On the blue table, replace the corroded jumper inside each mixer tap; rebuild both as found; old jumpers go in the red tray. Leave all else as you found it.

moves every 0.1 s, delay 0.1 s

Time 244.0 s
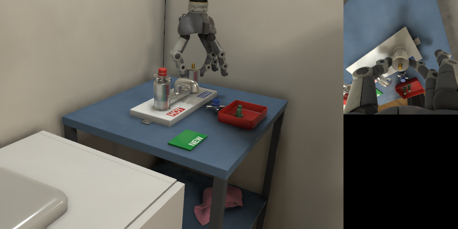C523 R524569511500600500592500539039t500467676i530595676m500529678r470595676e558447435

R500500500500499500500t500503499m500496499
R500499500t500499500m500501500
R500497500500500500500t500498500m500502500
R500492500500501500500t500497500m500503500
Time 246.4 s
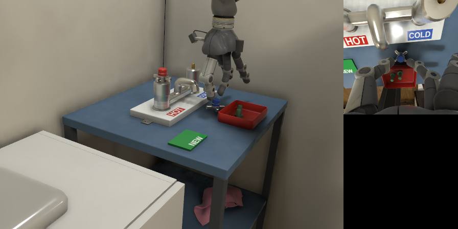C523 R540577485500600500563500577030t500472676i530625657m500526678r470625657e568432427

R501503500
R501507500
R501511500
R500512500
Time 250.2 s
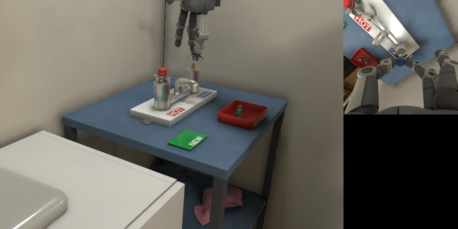C523 R525552510500600500477500597018t500478675i530595676m500519678r470594676e573435438

hold
hold
R501500500
hold
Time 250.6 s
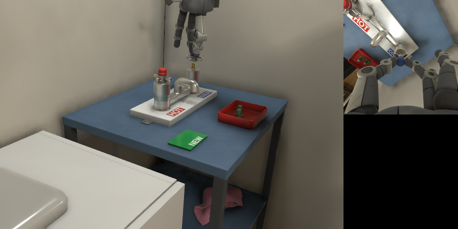C523 R524552511500600500477500597018t500478675i530595676m500519678r470594676e573436439

hold
R499501500500499500500
R499503500
R500507500
R500509499
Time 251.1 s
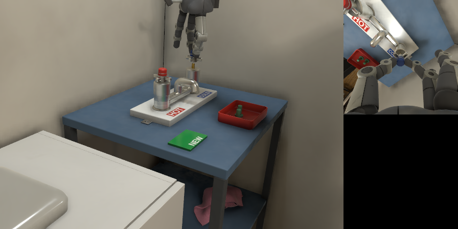C523 R524553511500600500476500597018t500478675i530595676m500519678r470594676e573436439

R500509499
R500508500
R500506500
R500503500
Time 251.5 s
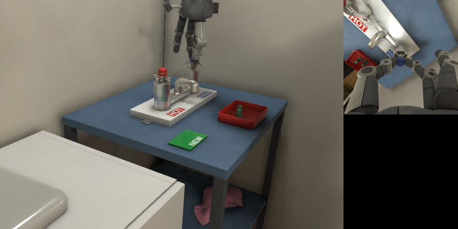C523 R524557511500600500476500597018t500478675i530595676m500519678r470594676e572438440

R500501500
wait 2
R500502500t500518493i500504498m500472488r500505498
R500504500t500531485i500505498m500455473r500506498
R500508500t500538479i500503499m500446462r500504499
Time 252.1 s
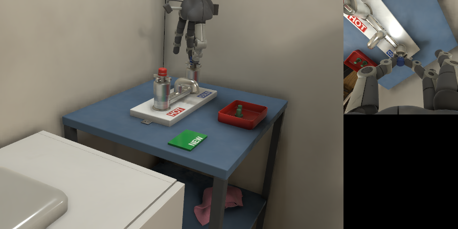C523 R524558511500600500476500597017t500478675i530596676m500518677r470595676e571438440

R500511500t500538479i500499501r500499501
R501515500i500496502r500496502
R501518500m500446462
R501518500t500536480r500497501
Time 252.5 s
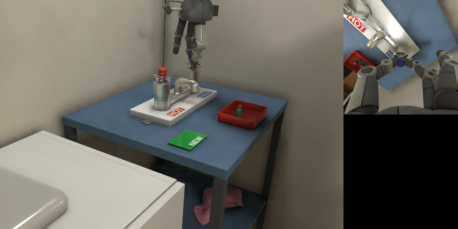C523 R524559511499600501476499597015t500480674i530598675m500518677r470598675e571438441

R501517500
R501513500
R501509500
R501506500
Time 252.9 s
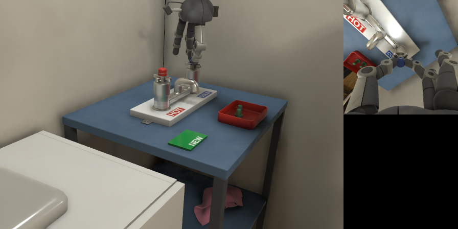C523 R524559511499600501476499597014t500480674i530596676m500518676r470595676e571438441

R501504500
R501503500
R501502500
hold
hold
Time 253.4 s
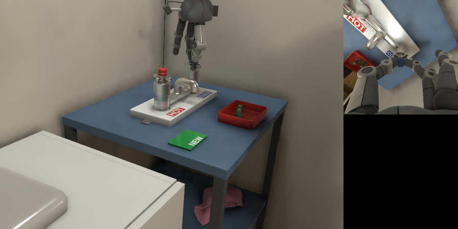C523 R524559511499600501476499597015t500480674i530596676m500517676r470595676e571438440

R501501500t500533483i500497501m500451469r500498501
R500499500t500528487i500495502m500457476r500495502
R500498500t500523490i500493503m500464482r500492503
R500497500t500518493i500491503m500471487r500491503
R500498500t500513496i500491503m500479491r500491503
R500498500t500507498i500493502m500487495
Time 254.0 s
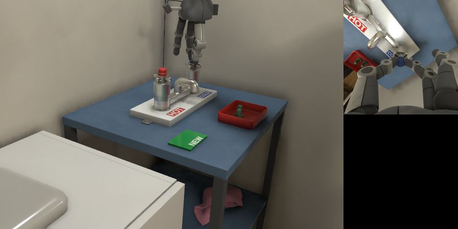C523 R524558511500600500476500597016t500479675i530587679m500518677r470586679e571438440

R500498500t500504499i500501500m500492497r500501500
Rt500500501i500509497m500499500r500510497
Ri500519492r500520492
Rt500501500i500522489r500523489
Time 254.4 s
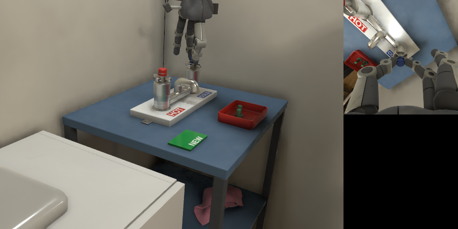C523 R524557511500600500476500597019t500477676i530589679m500519678r470589679e571438440

Ri500520489r500520489
Ri500515491r500515491
Rt500506498i500510494m500493498r500510493
Rt500518493i500503498m500474489r500503498
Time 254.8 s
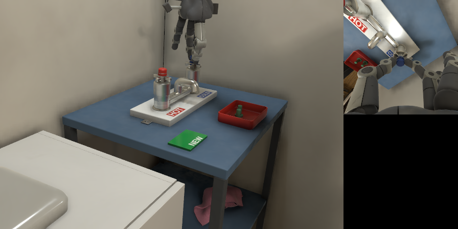C523 R524557511500600500476500597020t500476676i530611667m500520678r470611668e571438440

Rt500531485i500496502m500456474r500497502
R500503500t500539477i500494504m500445460r500492505
R500505500i500492505r500492505
R500508500t500538478i500492505m500445460r500492505
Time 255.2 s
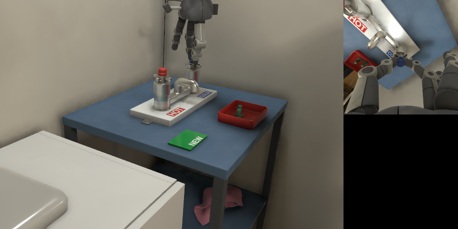C523 R523558511500600500476500597015t500480675i530611668m500518677r470610668e571438440

R501510500t500537479i500492505r500492505
R501514500i500492505r500492505
R501517500i500492504r500493504
R501517500
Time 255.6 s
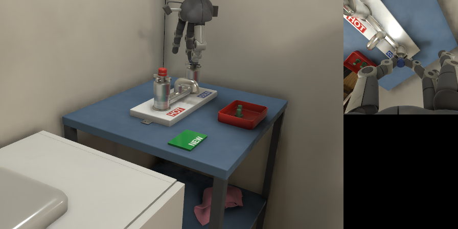C523 R523559511499600501476499597014t500480674i530601674m500517676r470601674e571438441

Rm500446462
R501513500i500497501
R501509500
R501506500
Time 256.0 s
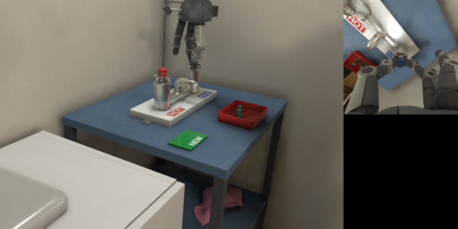C523 R523559511499600501476499597014t500480674i530595676m500517676r470598675e571438440

R501504500
R501503500
R501502500
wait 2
R500501500t500533483i500498501m500451469r500498501
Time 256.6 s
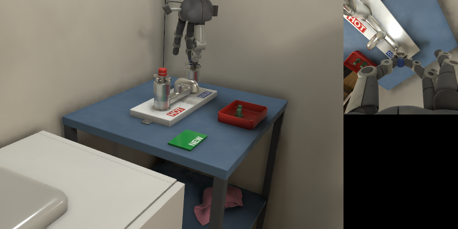C523 R523559511499600501476499597014t500480674i530594676m500517676r470598676e571438440

R500499500t500529486i500495502m500457475r500496502
R500498500t500524490i500492503m500463481r500494503
R500497500t500519493i500491503m500470487r500493503
R500496500t500514495i500491503m500478491r500493503
R500496500t500509497m500487495
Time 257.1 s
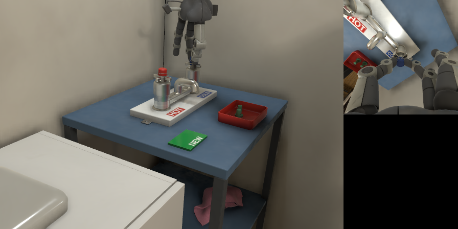C523 R523558511500600500476500597016t500479675i530586679m500518677r470591679e571438440

R500496499t500505498i500501500m500492497r500499500
Rt500505499i500509497m500494498r500504498
Rt500504499i500514495m500494498r500509495
Rt500501499i500516493m500497499r500513494
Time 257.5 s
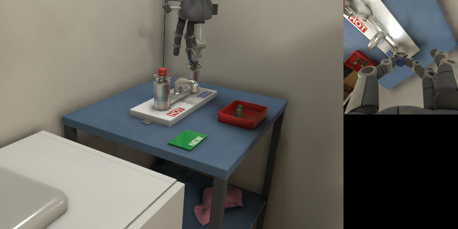C523 R523558511500600500476500597018t500478676i530588679m500519678r470590679e571438440

Ri500518491r500517491
Rt500502499i500517491r500516491
Rt500502500i500509495m500497499r500509495
Rt500501500i500496502m500499500r500496502
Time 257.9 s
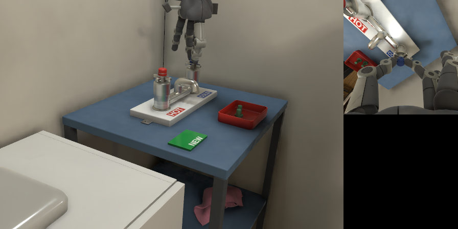C523 R523557511500600500476500597019t500477676i530609669m500520678r470609669e571438440

R501500500500499500500t500499500i500490506m500501500r500489506
Rt500497500i500490505m500502500
R501499500t500496500m500503500
R500497500t500495500m500504500
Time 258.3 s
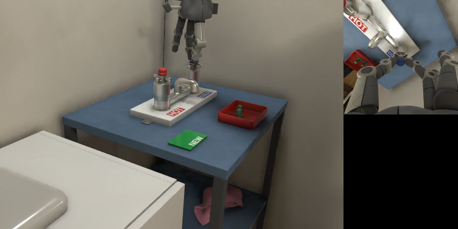C523 R523557511500600500476500597022t500476676i530600674m500521679r470600674e571438440

R500492500500501500500t500497500i500511494m500504500r500511494
R500483499t500490500i500516490m500511500r500516490
R503475496t500483500i500516490m500518500r500516490
R512472487t500484500i500514490m500517500r500514489
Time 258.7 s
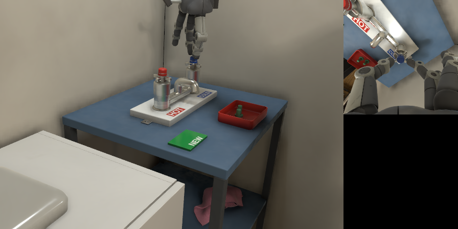C523 R523552510499600500476499597037t500469676i530610668m500529679r470611668e572436439

R522472477i500510493m500511499r500510492
R529474469i500508494r500507494
R530477466i500505496r500504497
R526483470r500502498
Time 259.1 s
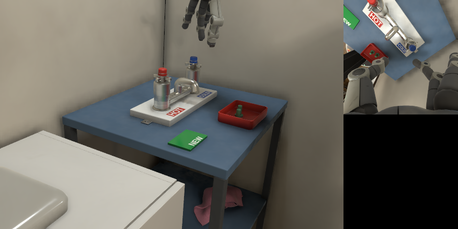C523 R533540499499600501476499597064t500456676i530623659m500543678r470623658e581425429

R521490477
R514497485
R508501492
R503502497r500501500
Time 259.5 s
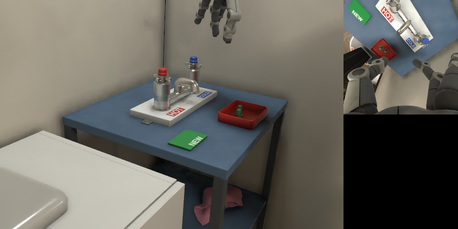C523 R541536490499600501476499597064t500455676i530624657m500543678r470624657e590417420

hold
hold
hold
hold
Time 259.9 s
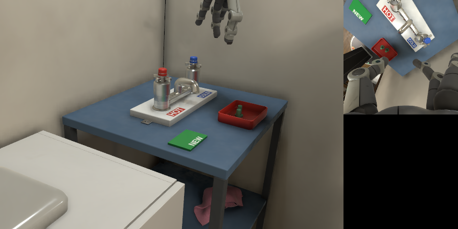C523 R541537490500600500476500597064t500455676i530624657m500543678r470625657e590417420

hold
hold
hold
hold
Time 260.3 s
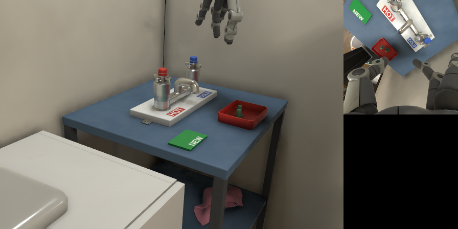C523 R541537490500600500476500597064t500455676i530624657m500543678r470625657e590417420

hold
hold
hold
hold
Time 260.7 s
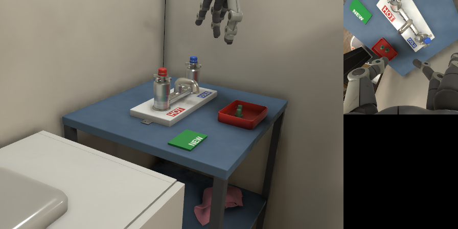C523 R541537490500600500476500597064t500455676i530624657m500543678r470625657e590417420

done
